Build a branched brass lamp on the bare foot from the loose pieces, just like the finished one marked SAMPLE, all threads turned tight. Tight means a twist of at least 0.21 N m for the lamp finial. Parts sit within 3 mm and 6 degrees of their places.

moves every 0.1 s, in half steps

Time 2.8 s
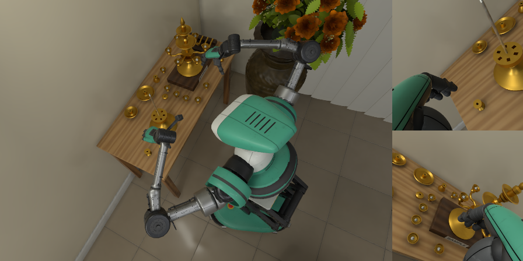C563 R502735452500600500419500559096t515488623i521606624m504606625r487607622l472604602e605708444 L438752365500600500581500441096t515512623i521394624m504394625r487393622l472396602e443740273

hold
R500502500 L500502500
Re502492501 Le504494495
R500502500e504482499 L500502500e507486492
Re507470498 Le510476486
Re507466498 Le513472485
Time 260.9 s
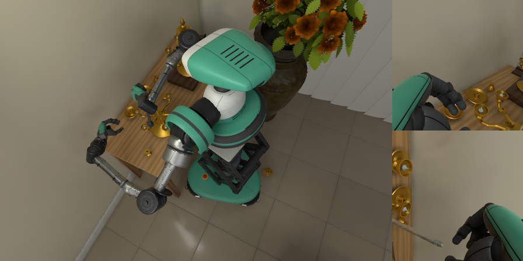C563 R421737426526553581403512523009t515530624i516564626m506544574r490540566l478539559e478690449 L384756388553565554560515421024t514473624i524434625m507434625r490460566l478460560e438736293

R500512500
R500534500e494534500
R500556500e492560504
R500572500e494576505
R500578500e497580501
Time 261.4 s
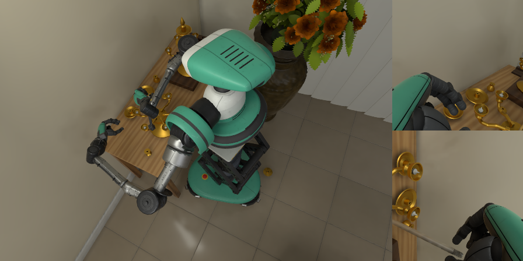C563 R421745426526553581403512523009t515530624i516564626m506544574r490540566l478539559e477700450 L384756388553565554560515422024t514473624i524434625m507434625r490460566l478460560e438736293

R501584498e503582499
R501586498499500502500e506584495
R500586500e510582495
R500586500e513582491
R502584501e518578489
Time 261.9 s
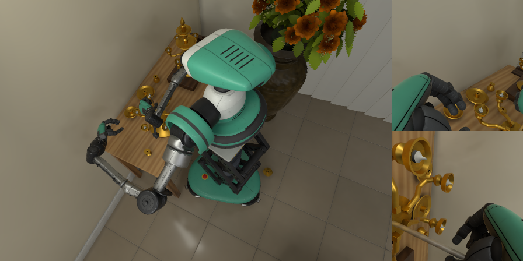C563 R421769426526553581404512523009t515530624i516564626m506544574r490540566l478539559e479721448 L384756388553566554560515422024t514473624i524434625m507434625r490460566l478460560e438736293

R502576501500500500500e519570485
R500566500e519560485
R500554500e517550486
R500544500e516542488
R500528500e513530491
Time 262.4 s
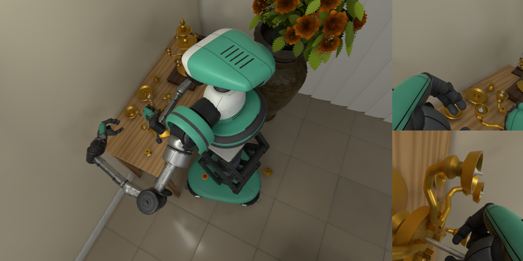C563 R421784426526552581404512524009t515530624i516564626m506544574r490540566l478539559e483735445 L384756388553566554560515422024t514473624i524434625m507434625r490460566l478460560e438736293

R500514500
hold
hold
hold
R502484501e503504505
R502466501e506508506
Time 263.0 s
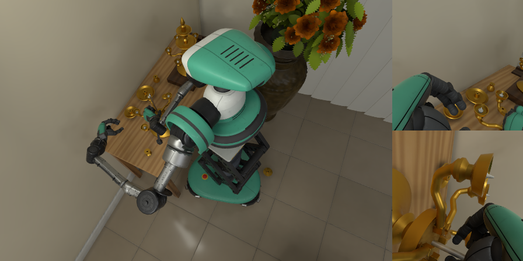C563 R421786426526552581403512523009t515530624i516564626m506544574r490540566l478539559e484738444 L384756388553565554560515421024t514473624i524434625m507434625r490460566l478460560e438736293

R500452500e504506508
R500446500e495486509
R500440500e475440520
R500432500e464402520
R501432503e467394517
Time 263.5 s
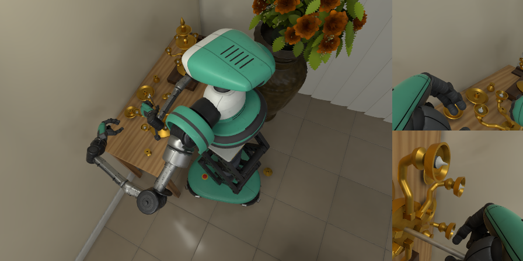C563 R421772426526553581403512523009t515530624i516564626m506544574r490540566l478539559e481729448 L384756388553565554560515421024t514473624i524434625m507434625r490460566l478460560e438736293

R502432501e478404510
R501432498e486420506
R501430498e489426503
R500432500e493430502
R499432502e497432501
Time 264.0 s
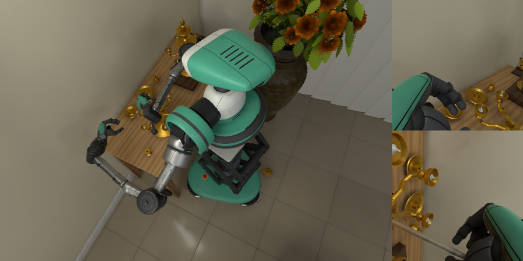C563 R421757426526553581403512523009t515530624i516564626m506544574r490540566l478539559e477708450 L384756388553565554560515422024t514473624i524434625m507434625r490460566l478460560e438736293

R499430502e500438500
R502430501e503440499
R502432501e503444497
R500432500e507444498
R500440500e507454498
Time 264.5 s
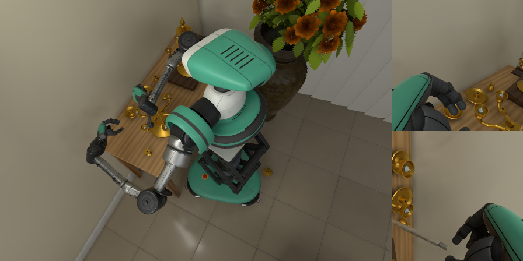C563 R421738426526553581403512523009t515530624i516564626m506544574r490540566l478539559e478693450 L384756388553565554560515421024t514473624i524434625m507434625r490460566l478460560e438736293

R500446500e504462495
R500466500e505476497
R499482502
R499488504496500501500
R501488504491500501500
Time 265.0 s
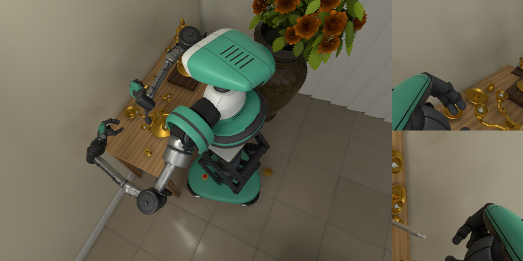C563 R421729426526554580403512523009t515530624i516564626m506544574r490540566l478539559e479687450 L384756388553565554560515421024t514473624i524434625m507434625r490460566l478460560e438736293

R502490507485498502500e511488524
R503492509479498502500e512488529
R504490514472498504500e521482542
R504490516467500506500e526482550
R503492518464500508500e530478551
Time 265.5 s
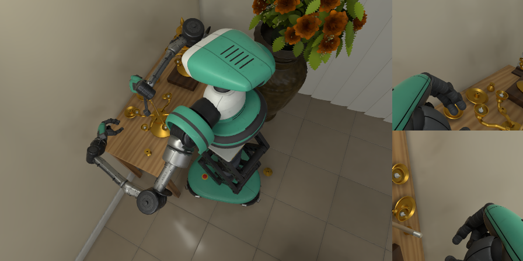C563 R421728428523569568403513519009t515530624i516564626m506544574r490540566l478539559e483683459 L384756388553565554560515422024t514473624i524434625m507434625r490460566l478460560e438736293

R504492516462500507500e535480555
R504492516460498507500e537484555
R505494516460498508500e536504559
R503492518462500509500e537518562
R504496520462500509500e538524560
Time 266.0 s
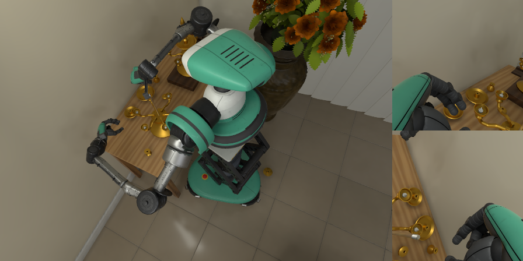C563 R422727430517588544402512514009t515530624i516564626m506544574r490540566l478539559e492682473 L384756388553565554560515422024t514473624i524434625m507434625r490460566l478460560e438736293

R502496520462500509500
R503494518462502509500
R505496516462502509500e538548552
R505496518461502511500e538554547
R504498520461502511500
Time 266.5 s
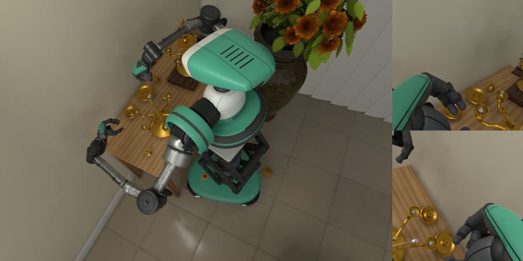C563 R422726434509599510401508511009t515530624i516564626m506544574r490540566l478539559e501692486 L384756388553565554560515422024t514473624i524434625m507434625r490460566l478460560e438736293

R504500520462502509500
R505498518464502510500
R505498518464504510500
R504500516465504510500
R504500514468504509500
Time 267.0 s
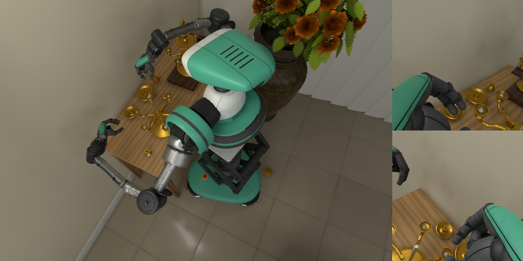C563 R423726437501598481401503512009t515530624i516564626m506544574r490540566l478539559e512703495 L384756388553565554560515422024t514473624i524434625m507434625r490460566l478460560e438736293

R501500509479502506500
hold
hold
hold
hold
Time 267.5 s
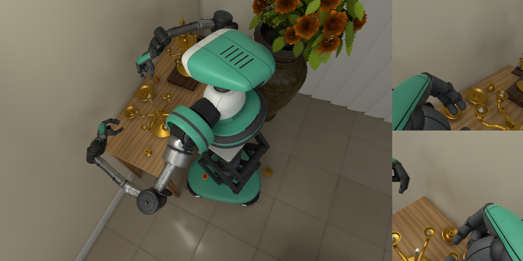C563 R423726438497595469401501513009t515530624i516564626m506544574r490540566l478539559e515706497 L384756388553565554560515421024t514473624i524434625m507434625r490460566l478460560e438736293

Re497512497
Re486544490
R501498498e479572481
Re473586471
Re470584461
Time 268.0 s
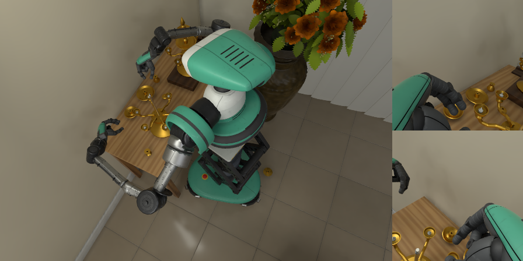C563 R423726438497595469401501513009t515530624i516564626m506544574r490540566l478539559e512718493 L384756388553566554560515421024t514473624i524434625m507434625r490460566l478460560e438736293

Re472580456
R502500501500500500500e470576449
Re470572442
Re470564441
Re479538458
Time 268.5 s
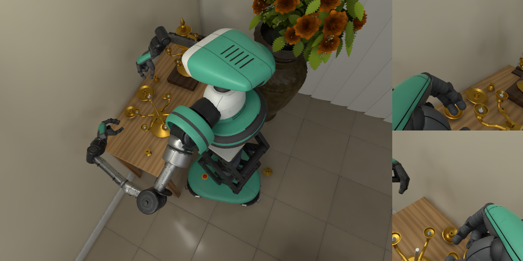C563 R423726438497595469401501513009t515530624i516564626m506544574r490540566l478539559e505737480 L384756388553566554560515422024t514473624i524434625m507434625r490460566l478460560e438736293

hold
hold
hold
R521504519491508501500t500495501i500505500e530504524
R544508541480516502500t500490501i500511500e562518538
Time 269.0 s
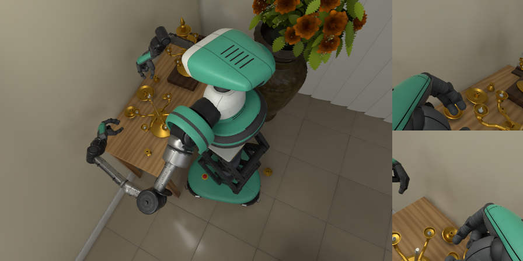C563 R424726439496595468401501514010t515529624i516564626m506544574r490540566l478539559e505739479 L384756388553565554560515421024t514473624i524434625m507434625r490460566l478460560e438736293

R567510561470522503500t500486501i500514500
R579512570465524504500t500489500i499511500
R585516577463526505500
R588520580462528507500
R588524582462528509500
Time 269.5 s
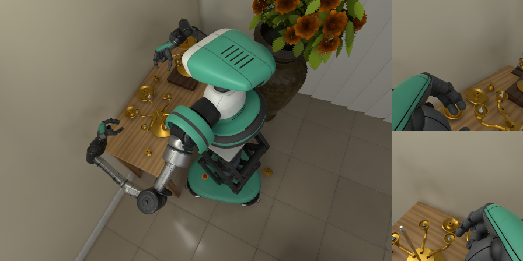C563 R443729455482581444406504535031t515515625i515579626m506544574r490540566l478539559e532752484 L384756388553565554560515422024t514473624i524434625m507434625r490460566l478460560e438736293

R587530583464528510500
R585536583466526508500e622546450
R581542582469526507500e607542439
R578548579475526505500e593534435
R576552578480528502500e581526435
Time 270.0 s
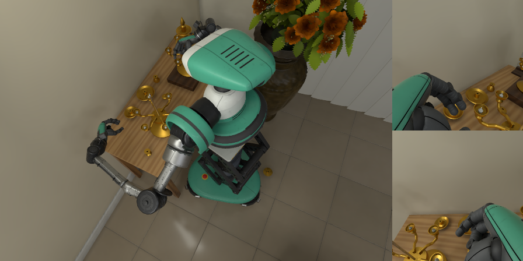C563 R463737475462561431416509554031t515515625i515579626m506544574r490540566l478539559e561763472 L384756388553565554560515422024t514473624i524434625m507434625r490460566l478460560e438736293

R577550576489532496500e571516440
R579548575494536492500
R583542572500538485500
R584536572504538480500
R585532570505540476500
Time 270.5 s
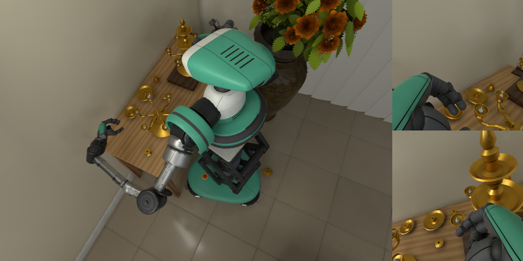C563 R480747492448561440435516574031t515515625i515579626m506544574r490540566l478539559e577765460 L384756388553565554560515421024t514473624i524434625m507434625r490460566l478460560e438736293

R588530569506542475500
R588532567506542473500
R586534566507542471500
R582542565506544468500
R580548560504546468500
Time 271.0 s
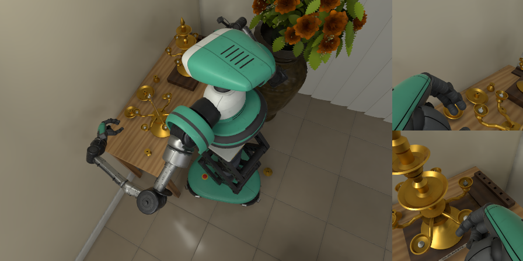C563 R501756510446576464469522592031t515515625i515579626m506544574r490540566l478539559e587761454 L384756388553565554560515421024t514473624i524434625m507434625r490460566l478460560e438736293

R573556554504548468500
R565560547504548466500
R555566540503546463500
R544568533503546463500
R535566523502542465500
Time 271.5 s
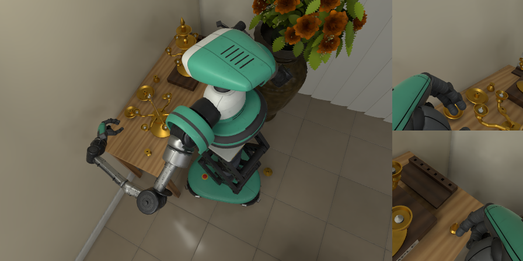C563 R519773524461591487519521596031t515515625i515579626m506544574r490540566l478539559e591759453 L384756388553566554560515421024t514473624i524434625m507434625r490460566l478460560e438736293

R528560519503536470500
R521550515502530473500
R515538511500524479500
R509522505
R502508501501504496500
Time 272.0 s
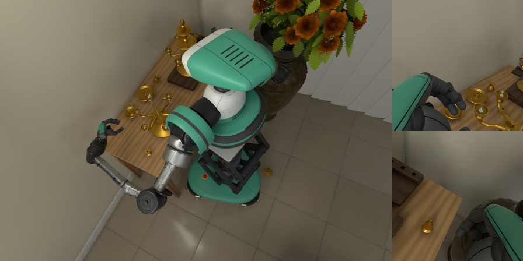C563 R524784528478597496544514589031t515515625i515579626m506544574r490540566l478539559e589758457 L384756388553566553560515421024t514473624i524434625m507434625r490460566l478460560e438736293

hold
hold
R500500500
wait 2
R503502499498500499500
hold
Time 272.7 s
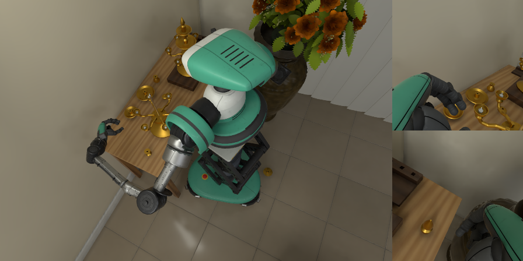C563 R524784528478597496544513589031t515515625i515579626m506544574r490540566l478539559e589758457 L384756388553566554560515421024t514473624i524434625m507434625r490460566l478460560e438736293

hold
hold
L508516480499502504500
L517536457499504510500
L524554436498506514500
L527562427497508518500
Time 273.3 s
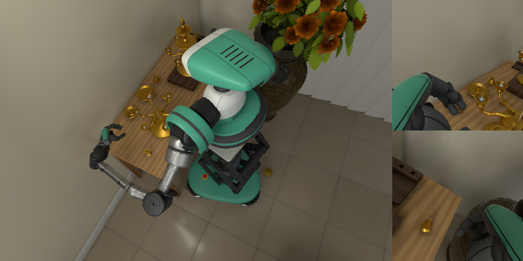C563 R524785528478598496544514589031t515515625i515579626m506544574r490540566l478539559e589758457 L386763381550569552557518420024t514473624i524434625m507434625r490460566l478460560e445740291

L531568422496510520500e563524486
L532572418498510520500e564520488
L532574416498512520500e562516490
L531576413496512520500
R500500500 L530576415496512520500
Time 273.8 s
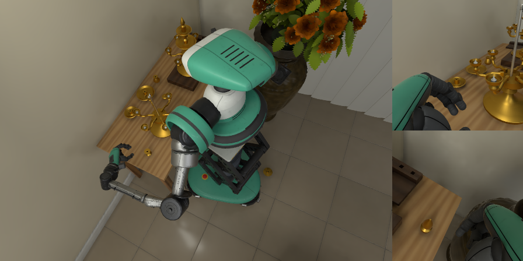C563 R524785528478597496544514589031t515515625i515579626m506544574r490540566l478539559e589758457 L394781360541578547547526415024t514473624i524434625m507434625r490460566l478460560e461745289

L530576415499514518500
L532576418499514518500
L532576418496516520500
L529576419496518520500
L529578419496520520500e506500500
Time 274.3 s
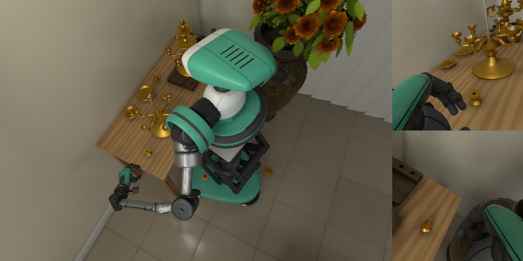C563 R524784528478597496544514589031t515515625i515579626m506544574r490540566l478539559e589758457 L401798341533585541533531411024t514473624i524434625m507434625r490460566l478460560e470748290

L531580422497520518500
L530580423495522517500
L531584428494524519500
L532586430494524521500
L533588433494526521500
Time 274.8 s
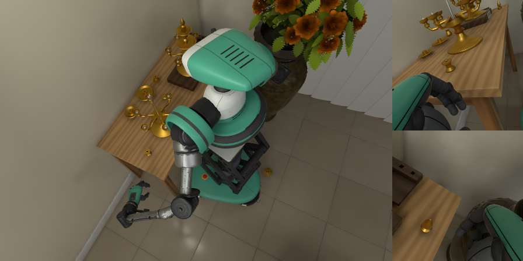C563 R524784528478598496544514589031t515515625i515579626m506544574r490540566l478539559e589758457 L409822320525591532508531405024t514473624i524434625m507434625r490460566l478460560e469750291

L532586437494526519500
L530582442492524519500
L529574448493522517500
L523562459495518515500
L518546470496514511500
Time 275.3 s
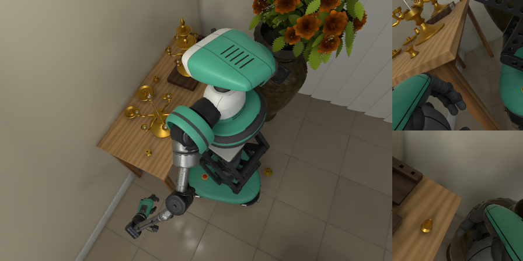C563 R524784528478598496544514589031t515515625i515579626m506544574r490540566l478539559e589758457 L416842306516596525485527405024t514473624i524434625m507434625r490460566l478460560e462753295

L510526482498508508500
L504510493
hold
hold
hold
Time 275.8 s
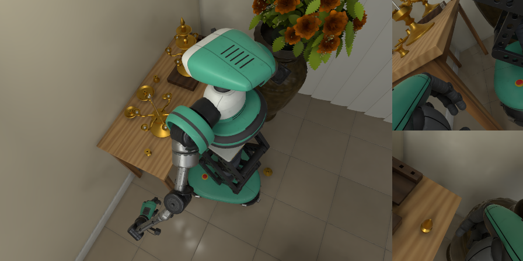C563 R524784528478598496544514589031t515515625i515579626m506544574r490540566l478539559e589758457 L418845304513596523481525405024t514473624i524434625m507434625r490460566l478460560e461754296

hold
hold
L499498502
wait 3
R504510480493490502500
R509520457485480502500
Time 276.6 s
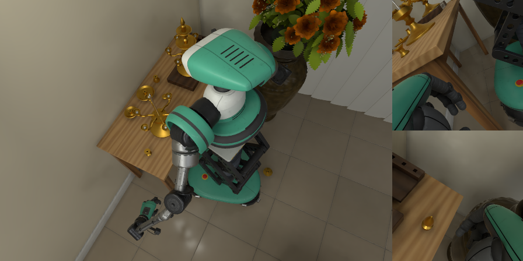C563 R524785527478597494542515589031t515515625i515579626m506544574r490540566l478539559e590758456 L418845304513596523481525405024t514473624i524434625m507434625r490460566l478460560e461754296

R514530435479470502500
R515532423474466502500 L500500500
R520538414471462497500
R527538412471460493500
R535540414473460487500
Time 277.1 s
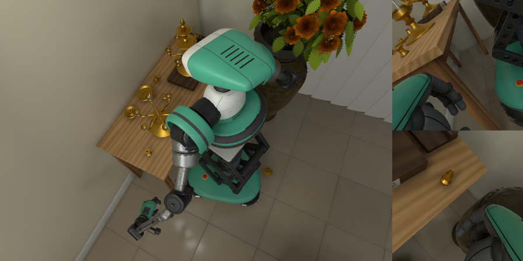C563 R529794506486593467515535592031t515515625i515579626m506544574r490540566l478539559e598756445 L418845304513596523481525405024t514473624i524434625m507434625r490460566l478460560e461754296

R542540419476462484500e538466472
R543536428480464483500e538464478
R542530438484468483500
R536524450488474484500
R529518461491480487500
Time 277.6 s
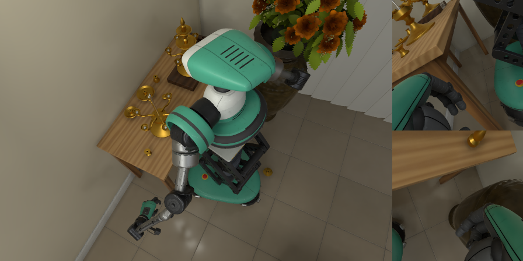C563 R541803488512587452494549587031t515515625i515579626m506544574r490540566l478539559e606748439 L418845304513596523481525405024t514473624i524434625m507434625r490460566l478460560e461754296

R515510478
R507504492499496497500
hold
hold
hold
R505524497506502500500
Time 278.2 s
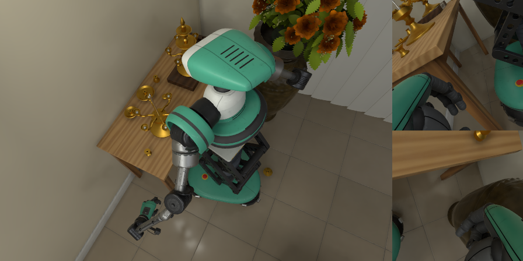C563 R543804486516586451492550586031t515515625i515579626m506544574r490540566l478539559e607746438 L418845304513596523481525405024t514473624i524434625m507434625r490460566l478460560e461754296

R513550493515506500500
R518574489521510500500
R521584488525512499500
R525596487530512499500
R526604485532512499500
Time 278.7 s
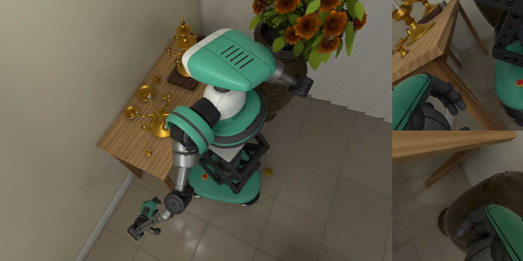C563 R548824484513594468500532595031t515515625i515579626m506544574r490540566l478539559e607747426 L418845304513596523481525405024t514473624i524434625m507434625r490460566l478460560e461754296

R526608483534512498500e476516434
R526608483532512497500
R524602484530512497500
R522596484528512496500e451534447
R517582486526510496500e464528474
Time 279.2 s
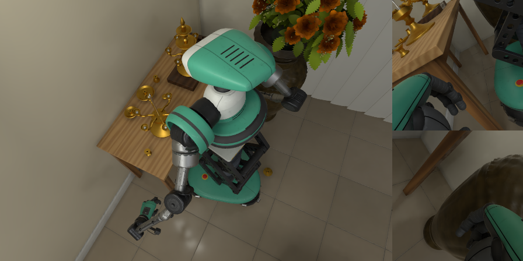C563 R554850481513599491511508599031t515515625i515579626m506544574r490540566l478539559e599753411 L418845304513596523481525405024t514473624i524434625m507434625r490460566l478460560e461754296

R512566489522506496500e474522490
R508540494
hold
hold
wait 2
B500500499
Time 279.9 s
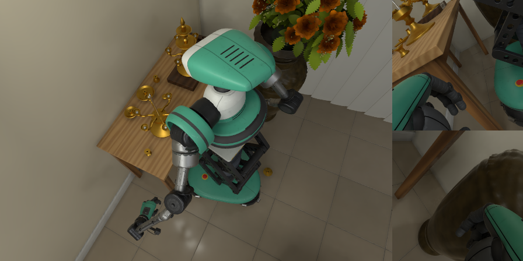C563 R556857480514599498512500599031t515515625i515579626m506544574r490540566l478539559e595756410 L418845304513596523481525405024t514473624i524434625m507434625r490460566l478460560e461754296

B496502496
B489506490
B480511483
B473515476
B466519469
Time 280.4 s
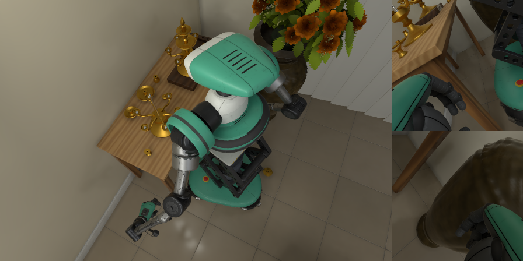C563 R562857472514599497517500599031t515515625i515579626m506544574r490540566l478539559e599756399 L417845301515596522477525406024t514473624i524434625m507434625r490460566l478460560e460754291

B461522464
B457524460
B454526458
B452527456
B452527456
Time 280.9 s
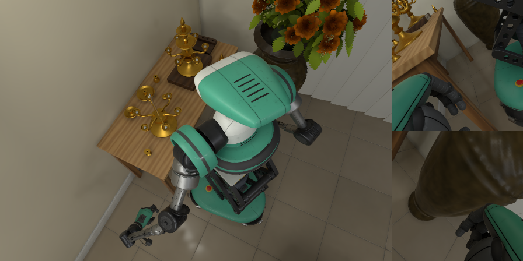C563 R580857444513599496529500596031t515515625i515579626m506544574r490540566l478539559e608756364 L414845293517596520466525410024t514473624i524434625m507434625r490460566l478460560e455754276

B454526458
B457525461
B462522465
B468518470
B474513477
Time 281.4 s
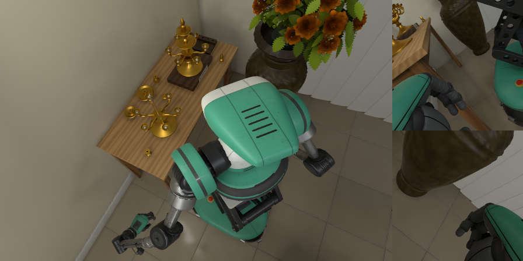C563 R595857411513599494542500591031t515515625i515579626m506544574r490540566l478539559e611756330 L410845284520596518454526415024t514473624i524434625m507434625r490460566l478460560e449754263

B482509484
B491505492
B494498492
B490489481
B482480465
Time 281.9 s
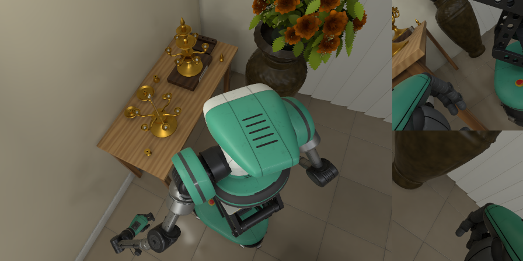C563 R601857400513599493547500588031t515515625i515579626m506544574r490540566l478539559e614756320 L409846284521596517449526418024t514473624i524434625m507434625r490460566l478460560e448754261

B476475454
B473473451
B477476456
B484483469
B493492485
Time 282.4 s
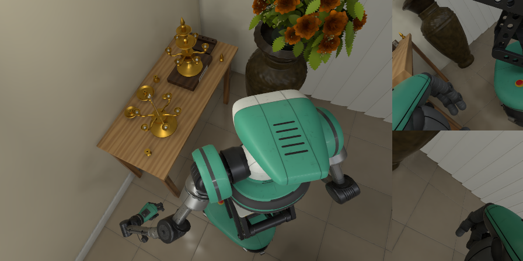C563 R628857383511599492559500580031t515515625i515579626m506544574r490540566l478539559e628756303 L422845297523596514437525426024t514473624i524434625m507434625r490460566l478460560e455754269

hold
hold
hold
hold
hold
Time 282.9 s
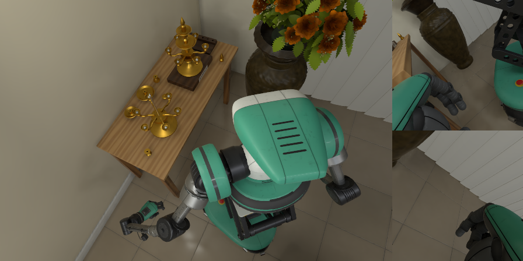C563 R629857383511599492560500580031t515515625i515579626m506544574r490540566l478539559e628756302 L421845298523596513437525427024t514473624i524434625m507434625r490460566l478460560e455754270

hold
hold
hold
R500504500 L500504500
R501514498e499512502 L501512498e503518503
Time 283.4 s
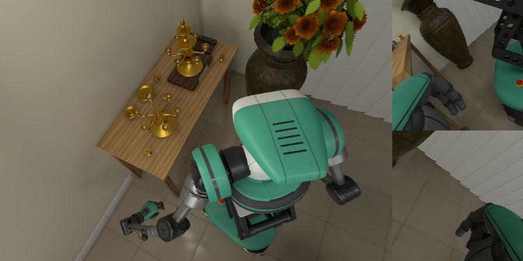C563 R629857383511599492560500580031t515515625i515579626m506544574r490540566l478539559e628756303 L421845298523596513437525427024t514473624i524434625m507434625r490460566l478460560e455754270

R501524498e499522502 L501524498e507532504
R501534498e499532502 L503534499e508542502
R500538500e499536504 L499540502e505544506
R500548500498500499500e496542505 L500548500498500499500e501550511
R501556498e493546508 L501556498e499554516
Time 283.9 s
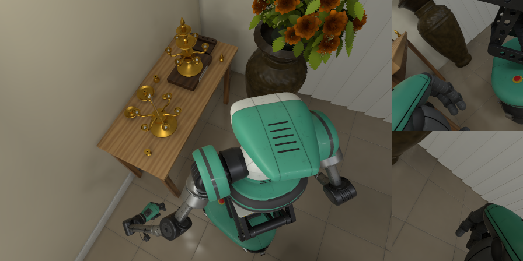C563 R629865382511599491560500580031t515515625i515579626m506544574r490540566l478539559e628764303 L422853298523596513437525427024t514473624i524434625m507434625r490460566l478460560e456764272

R503554499e494544506 L501552498e500552515
R502546501e496540505 L500548500e501548511
R500542500e499538504 L500542500e502546507
R500540500e499536504 L500540500e503544503
R501542498e499536504 L500542500e503546505
